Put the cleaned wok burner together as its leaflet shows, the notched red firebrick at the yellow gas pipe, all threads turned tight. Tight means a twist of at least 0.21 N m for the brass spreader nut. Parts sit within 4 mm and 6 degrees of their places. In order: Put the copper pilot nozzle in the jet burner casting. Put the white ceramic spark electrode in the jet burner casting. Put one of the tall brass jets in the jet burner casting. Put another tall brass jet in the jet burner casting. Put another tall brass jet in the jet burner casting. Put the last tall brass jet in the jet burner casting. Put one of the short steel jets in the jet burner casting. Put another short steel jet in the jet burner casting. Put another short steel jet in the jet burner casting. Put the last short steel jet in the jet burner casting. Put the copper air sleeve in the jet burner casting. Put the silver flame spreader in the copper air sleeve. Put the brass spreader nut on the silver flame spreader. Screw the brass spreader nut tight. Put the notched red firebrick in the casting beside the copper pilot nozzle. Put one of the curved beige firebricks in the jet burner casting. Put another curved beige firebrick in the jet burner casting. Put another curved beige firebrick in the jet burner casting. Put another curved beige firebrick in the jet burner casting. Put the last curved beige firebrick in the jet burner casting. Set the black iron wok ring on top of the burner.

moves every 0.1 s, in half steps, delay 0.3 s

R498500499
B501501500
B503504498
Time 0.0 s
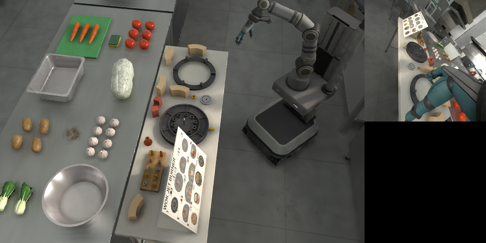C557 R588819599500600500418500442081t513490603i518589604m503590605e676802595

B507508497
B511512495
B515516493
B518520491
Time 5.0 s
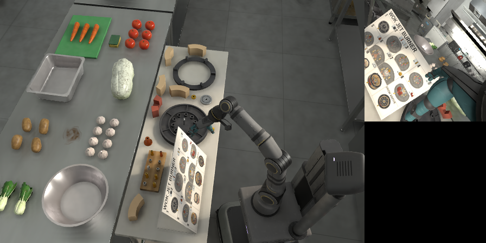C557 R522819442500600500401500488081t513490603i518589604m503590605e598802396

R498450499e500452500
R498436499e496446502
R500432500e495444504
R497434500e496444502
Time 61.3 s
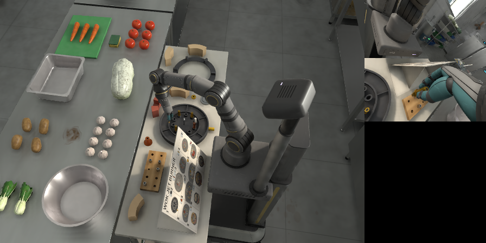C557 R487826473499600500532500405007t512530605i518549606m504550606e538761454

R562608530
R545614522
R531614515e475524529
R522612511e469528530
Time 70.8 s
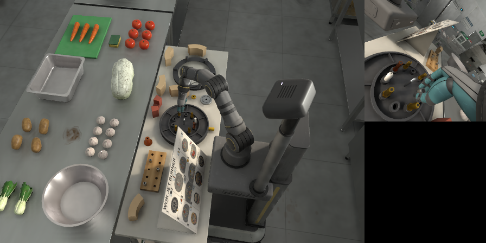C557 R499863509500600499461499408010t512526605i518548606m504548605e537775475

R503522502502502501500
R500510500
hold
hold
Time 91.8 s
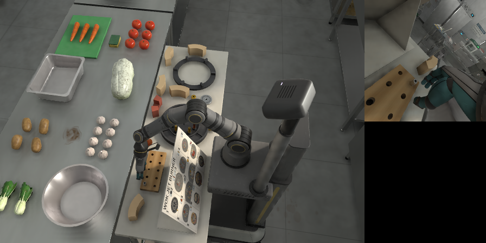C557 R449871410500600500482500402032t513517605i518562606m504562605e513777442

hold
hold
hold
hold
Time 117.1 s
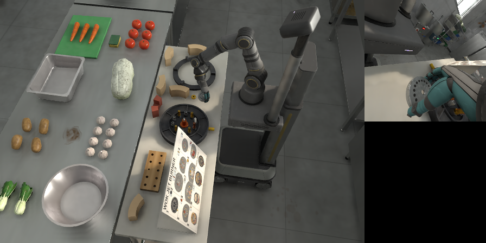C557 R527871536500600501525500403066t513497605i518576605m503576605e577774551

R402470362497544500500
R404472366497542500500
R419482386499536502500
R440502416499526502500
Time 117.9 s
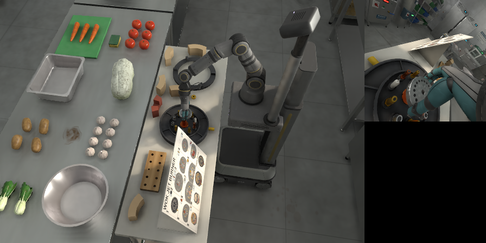C557 R502863500501600501487501401066t513497605i518576605m503576605e568778545

Rt502514501i499493500m500495499
hold
hold
hold
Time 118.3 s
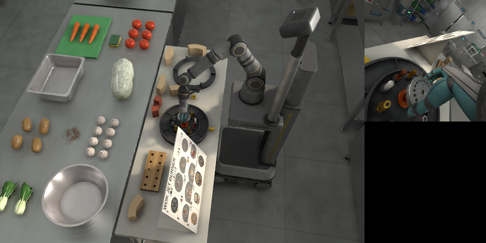C557 R500866498500600500484500401066t513498605i518576605m503576605e566779544

Rt499513501i500492501
hold
hold
R502498501
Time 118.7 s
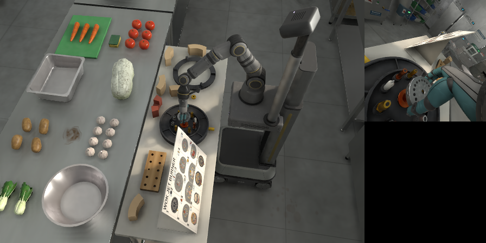C557 R500866498500600500484500401066t514498605i517576605m503576605e566779544

R501500498
R501506498
R500512500
R502518501
R502522501
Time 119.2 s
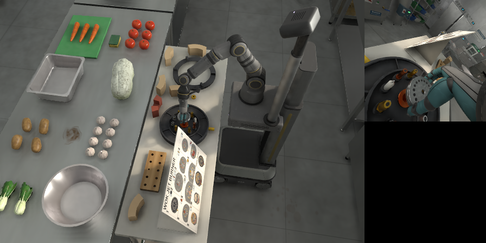C557 R500866498500600500484500401066t513498605i518576606m503577605e566779544

R502524501
R499524502
R500524503
R500522503
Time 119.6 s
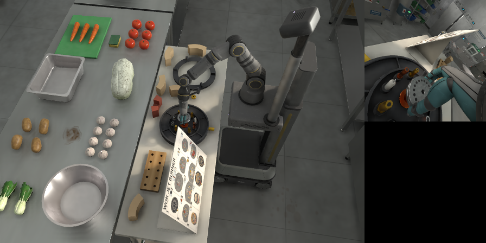C557 R501869498500600500484500401066t513498605i518576606m503577605e565780544

hold
hold
hold
hold
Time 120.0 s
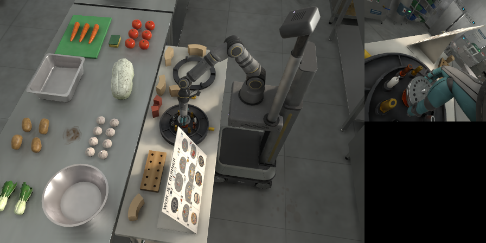C557 R501873498500600500484500401066t513498605i518576606m503577605e562781545

R500500503t499510501i499494500m501496500
Rt500503500i500498500m500499500
R499500502500502500500t500499500i500501500m500501500
R500498500t500499500i500501500m500501500
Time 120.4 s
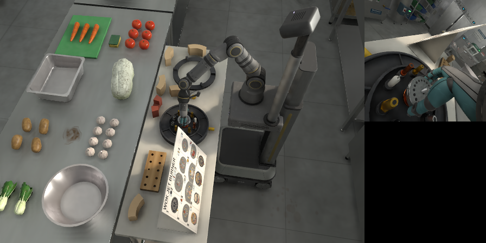C557 R501874498500600500484500401066t513498605i518576606m503577605e562781545

R500494500t500498500i500502500m500502500
R502490501t500498500i500502500m500502500
R500478503t500495499i500506500m500506500
R501464506500498500500t500496499i500506500m500507500
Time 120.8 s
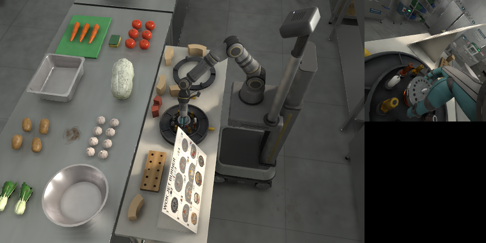C557 R501874498500600500483500401070t513496605i518578606m503578605e562781545

R505444523t500498500i500505500m500506500
R513432551
R524448591
R534474625
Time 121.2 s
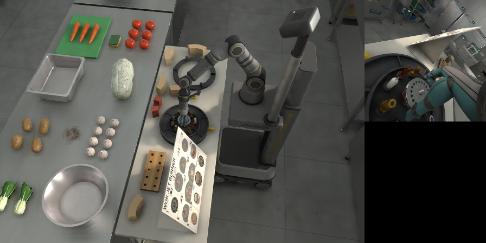C557 R501870498500600500483500401081t513492604i518585605m503585605e564780545

R541502649501500498500
R544514659
R546522660
R544528656
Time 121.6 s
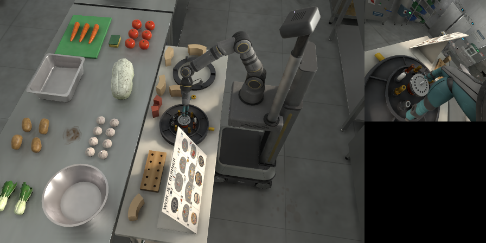C557 R505863515499600500484500401081t513492604i518584606m503587605e573776548

R539546638
R534566615
R522574579
R514572546
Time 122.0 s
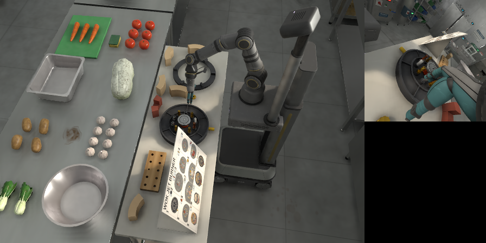C557 R511866537500600500484500401081t513492604i518584606m503587605e576775551

R505556523
R503538510500502500500
hold
hold
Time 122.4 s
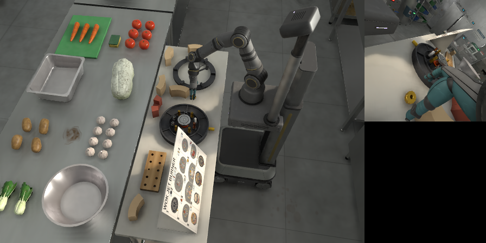C557 R515877549500600500484500401081t513492604i518584606m503587605e572778558

R500504500
hold
hold
hold
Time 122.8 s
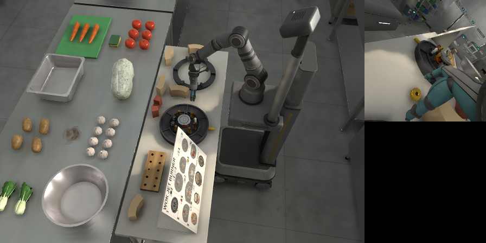C557 R515881550500600500483500401081t513492604i518584606m503587605e570780560

hold
R499512502t500505500i500500499m500497500
R499524502t500510500i500495499m500491500
R497534500t500513500i500492499m500488500
R497536500t500513500i500493499m500488500
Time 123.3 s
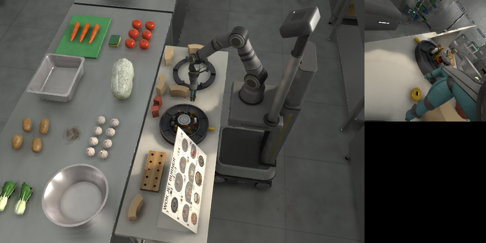C557 R515881550500600500483500401081t513492604i518584606m503587605e570780560

R500526500t499513500i500491499m500488500
R500516500t499512500i500488500m500488500
Rt500505500i500488500m500495500
Rt500503500i500495500m500495500
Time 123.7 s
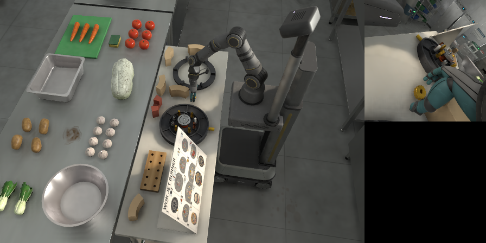C557 R515887550500600500483500401052t513509604i518574605m503572605e567782562

Rt500499500m500499500
Rt500504500i500498500m500497500
Rt500501500
Rt500504500i500495500m500495500
Rt500504500i500495500m500495500
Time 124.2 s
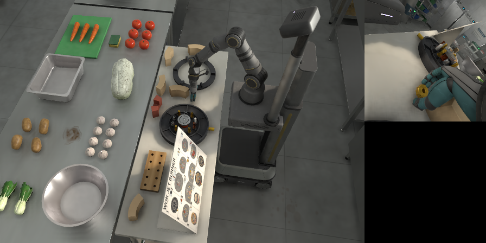C557 R515888550500600500483500401037t513514604i518564605m503564605e566783562

Rt500504500i500495500m500495500
Rt500504500i500495500m500495500
Rt500504500i500495500m500495500
Rt500499500i500497500m500495500
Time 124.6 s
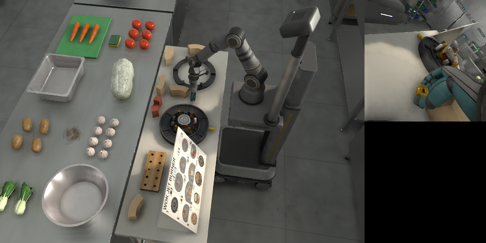C557 R515888550500600500483500401027t513519604i518558605m503558605e566783562

Rt500505499i500497499m500499499
Rt501513497i500494498m500498499
Rt502519495i500491497m500497498
Rt501517495m500496498
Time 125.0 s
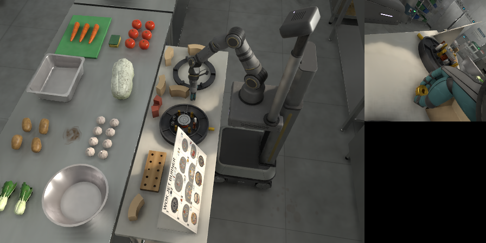C557 R515888550500600500483500401024t513519605i518555605m503555606e566782562

R499488502i499490497m500493498
R500468500500498500500i499489497
R495442489500488500500
R491414471500470500500
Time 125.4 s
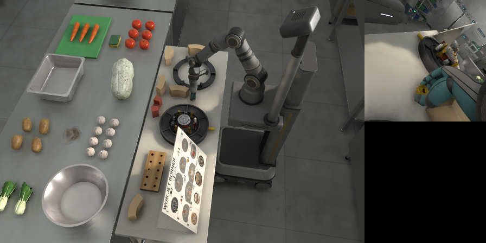C557 R515888550500600500483500401021t513522604i518555605m503556605e566783562

R484406447500444500500
R478418423500420500500
R474440405501402498500e455518466
R470458398501394498500
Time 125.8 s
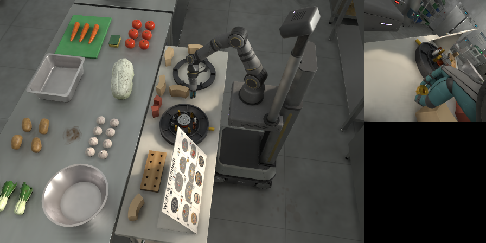C557 R514878547500600500492500400021t513522604i518555605m503555605e569780560

R469468392500390500500
R469472392498388499500
R469472392498388499500
R469474392500388500500
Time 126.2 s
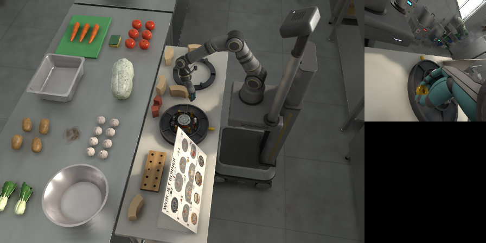C557 R509868531500600500550500413021t513522604i518555605m503555605e562783553

R469474392500390500500
R469474392500390500500
R473484403500402500500
R479500422500420500500
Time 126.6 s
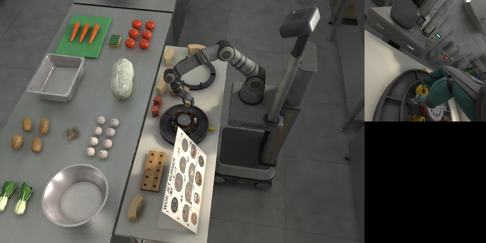C557 R504864513500600500591500459021t513522604i518555605m503555605e550793544

R487514446500446500500
R492516470499470502500
R496514488
hold
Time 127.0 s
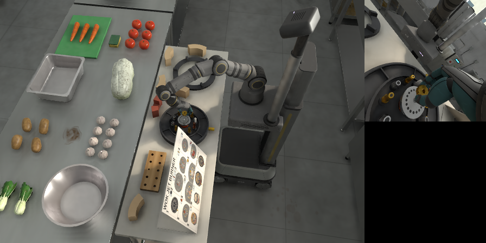C557 R501862501501600500600499502021t513522604i518555605m503555605e543802533

hold
hold
R500498503500500500500
hold
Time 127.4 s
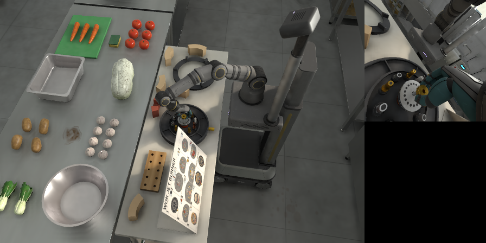C557 R500865498500600500599500511021t513522604i518555605m503555605e542806529

hold
R499498504
R500500507
hold
R501502506
R502506504
R500510503
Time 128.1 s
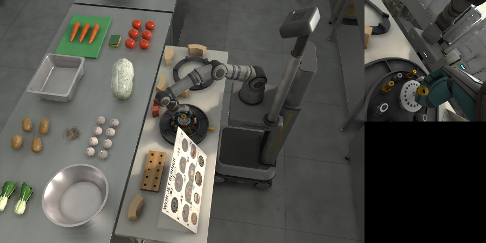C557 R500865498500600500599500511021t513522604i518555605m503555605e542806529

R500512503
R502512501
R502508501
hold
